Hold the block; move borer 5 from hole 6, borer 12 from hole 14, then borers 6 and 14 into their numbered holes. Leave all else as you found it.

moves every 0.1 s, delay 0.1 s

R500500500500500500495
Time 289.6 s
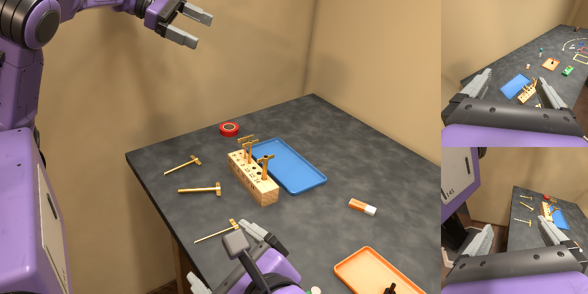C536 R501610337460543581570458558094e479609224 L491572466591537480470521407094e424541396

R505505511498501501500
R513514529495503502491
R520522546492505504500
R524527555490506504495
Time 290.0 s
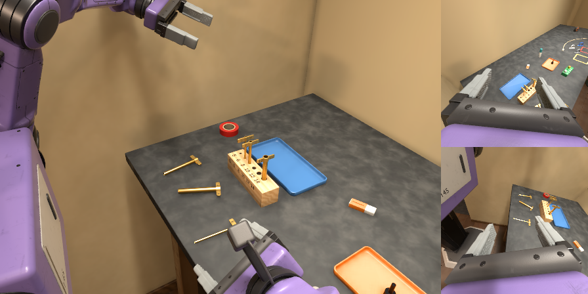C536 R504613343461546580572462558084e484601228 L490572466591537480470521407094e424541396

R525529558489506504500
R525530558489506504495
R525529558490506504500
R525529558490507504496
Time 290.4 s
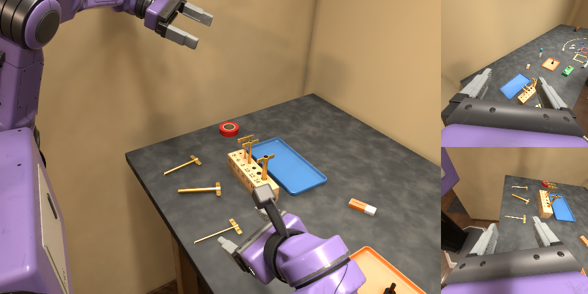C536 R512623362462554576577473558074e498586244 L491572466591537480471521407094e424541396

R526529558490507504500e535486563
R525529559490507504500e532497563
R525529559490507504500e529504565
R525528558490507505500e525510566
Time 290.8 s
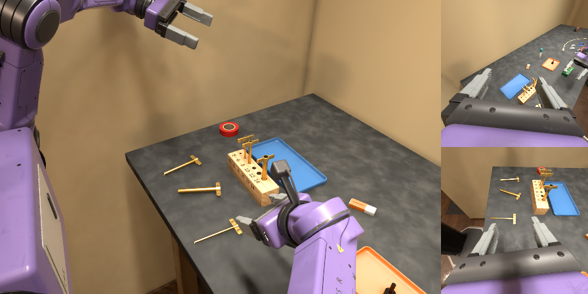C536 R520632381465561571582483555070e509583265 L491572466591537480471521407094e424541396

R525528558490507505500e520512568
R525528558490507504500
R524528559490507504500
R524528558490506504500
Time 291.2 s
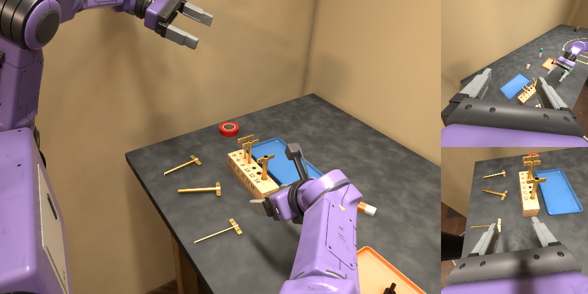C536 R528641400466567566586494551070e514587288 L491572466591537480471521407094e424541396

R520523547492505503500
R512514529
R506506513
hold
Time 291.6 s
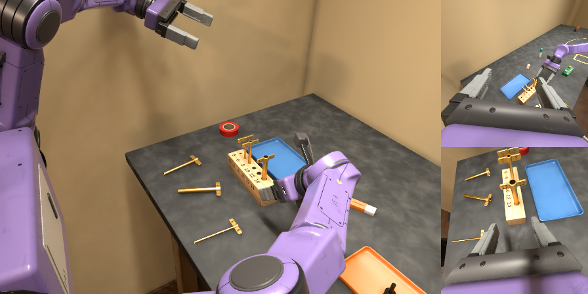C536 R533647412466571562588501548070e514591304 L491573467591537480471521407094e424541396

hold
hold
R495509509500501500496 L518505511499494497460
R491518518500501500492 L535510521497488493460
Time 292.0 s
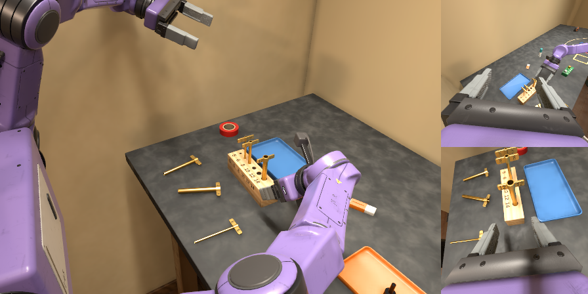C536 R533647412467571562588500547070e514591305 L491572467591536481472521406090e424541396

R487526525 L549516529496483492460e522511508
R487527526 L553520532496481492460e517508511
R490520519 L551523532496479493460e511506513
R494510510501500500492 L546523529496479494460e507504513
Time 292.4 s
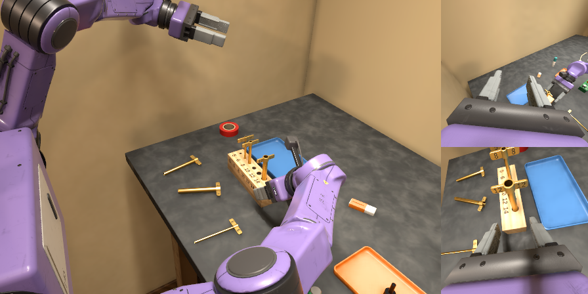C536 R529656420467571562588501547062e513596311 L508578477596528497492518402053e430544400

L531517520498484496460e505503510
R499501500500500500492 L517509511
hold
R500500500500500500492 L502501502500498499500
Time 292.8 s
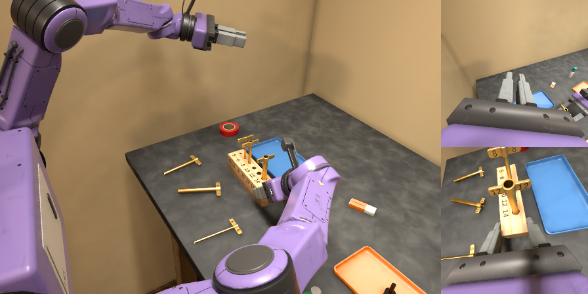C536 R528656421467570563588500547050e513597312 L516583482597524509505517402013e431545403

L500500501
hold
hold
hold
hold
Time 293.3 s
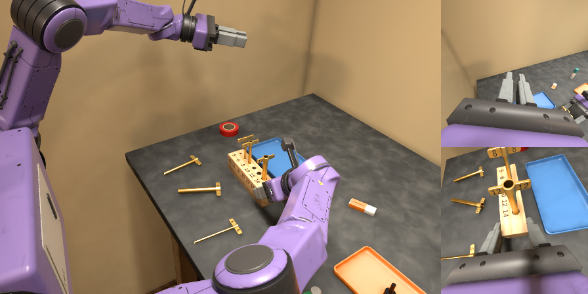C536 R528656421467570563588500547050e513597312 L516583482597524510506517402013e431545403

L502502501499499500500
L504504503499497500500e499500503
L508508506498495500500e499499506
L510512509498493500500e498499509
L513516511497491501500e498499511
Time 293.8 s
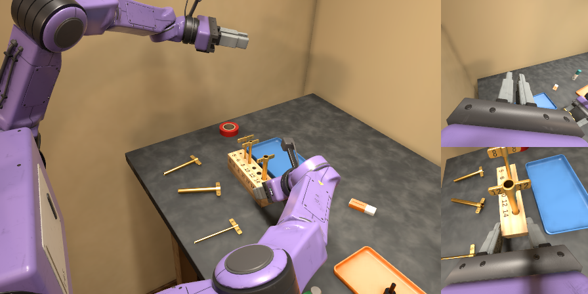C536 R528656421467570563588500547050e513597312 L518585484596524514511515402013e431545404

L515521513497489502500e497499513
L516525513496486503500e496499515
L516530512495485505500e495500517
L516535509494484507500e494500518
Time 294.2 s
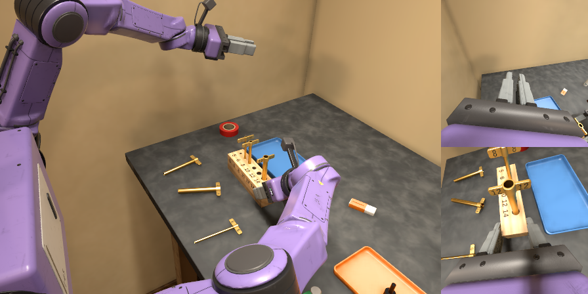C536 R528656421467570563588500547050e513597312 L522591488593526524522512403013e430545408

L514538505494483509500e494500520
L512540501493483511500e493500521
L509541494492483514500e492500522
L505541487491484517500e491501523
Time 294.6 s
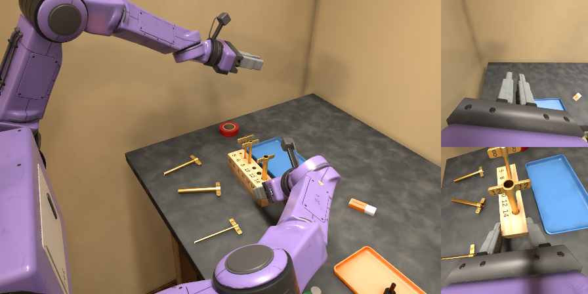C536 R528656421467570563588500547050e513597312 L527603490584537538538508408013e428545414

L501539479489486519500
L497535472488489521500
L493531466487491522500
L489525461487493522500
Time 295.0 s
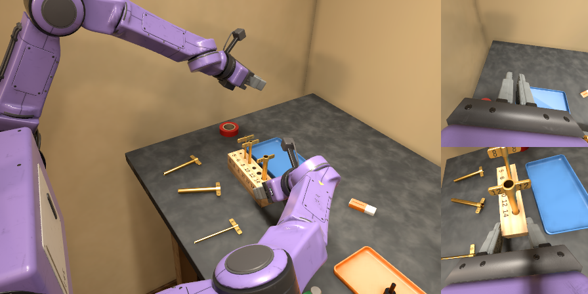C536 R528656421467570563588500547050e513597312 L527617482566561544551506415013e425545423

L486518456486495523500e489504522
L483512453486498522500e489504522
L480506452485500521500e488505522
L479500453486501520500e489505520
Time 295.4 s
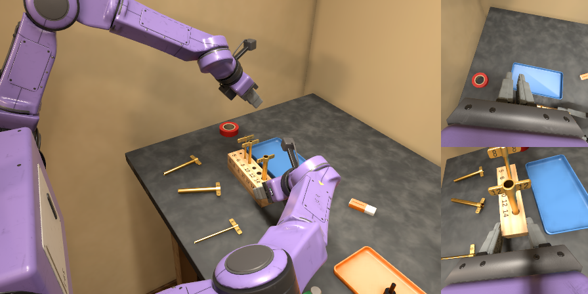C536 R528656421467570563588500547050e513597312 L523622469549579537554507416013e422546428

L478496455486502518500e490505518
L479492459487503516500e492505516
L480491464488504514500e493505514
L482490469489503512500e494504511
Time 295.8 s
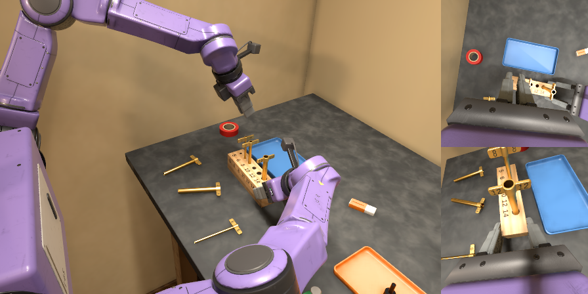C536 R528656421467570563588500547050e513597312 L516620453532592522550504413013e418548435

L485491475491503510500e496504509
L488493482493502507500e497503506
L493495489e498502504
L496497495498501502500
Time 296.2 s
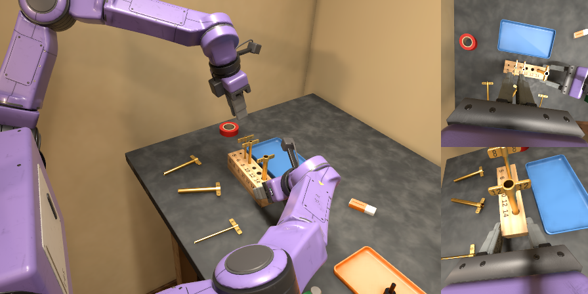C536 R528656421467570563588500547050e513597312 L512618446524596513547500412013e416549437

hold
hold
hold
L504513501
L507526503
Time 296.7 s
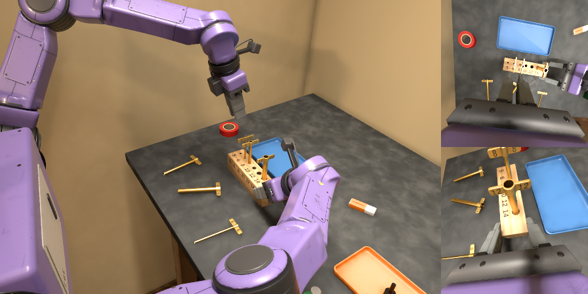C536 R528656421467570563588500547050e513597312 L511617446523597512547500412013e416549438

L510536504
L511538505
L509535504
L508532503
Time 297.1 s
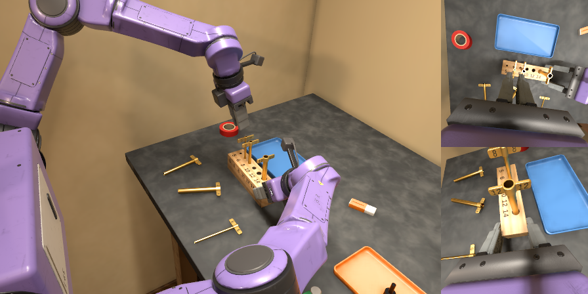C536 R528656421467570563588500547050e513597312 L514628447523597512547500412013e422553440

L507528503500500500500
L506525503
L504517502
hold
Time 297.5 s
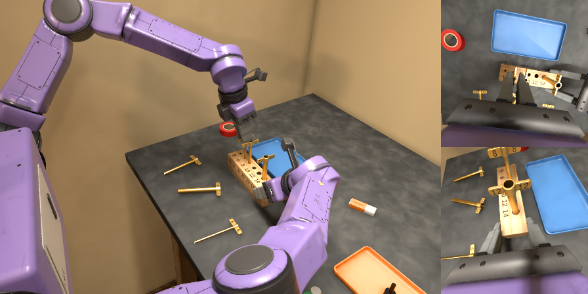C536 R528656421467570563588500547050e513597312 L517637448523597512547500412013e425556441

hold
L500500500500500500487
L500500500
hold
